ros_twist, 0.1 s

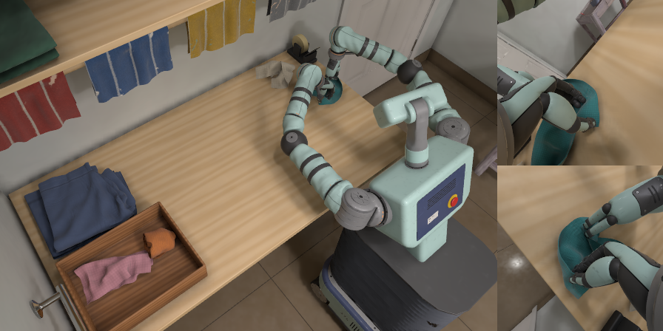R 672 -216 837, 8 -50 -86, -14 85 -50, 0, tips 13 34 105, 18 40 105, 4 41 106. L 622 -113 819, 0 -2 -100, 5 100 -2, 30, tips 13 -18 105, 18 -61 105, 4 -60 105. Base. Camera -104 854 2052, 44 -35 -83, -61 -79 2

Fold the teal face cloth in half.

right_twist: {linear: {x: 0.000, y: 0.000, z: 0.000}, angular: {x: 0.00, y: 0.00, z: 0.00}}
right_gripper: {position: 0.000}
right_thumb: {thumb_x: 0.000, thumb_y: 0.000, thumb_z: 0.000}
right_index: {index_x: 0.000, index_y: 0.000, index_z: 0.000}
right_middle: {middle_x: 0.000, middle_y: 0.000, middle_z: 0.000}
left_twist: {linear: {x: 0.000, y: 0.000, z: 0.000}, angular: {x: 0.00, y: 0.00, z: 0.00}}
left_gripper: {position: 0.030}
left_thumb: {thumb_x: 0.000, thumb_y: 0.000, thumb_z: 0.000}
left_index: {index_x: 0.000, index_y: 0.000, index_z: 0.000}
left_middle: {middle_x: 0.000, middle_y: 0.000, middle_z: 0.000}
cmd_vel: {linear: {x: 0.000, y: 0.000}, angular: {z: 0.00}}
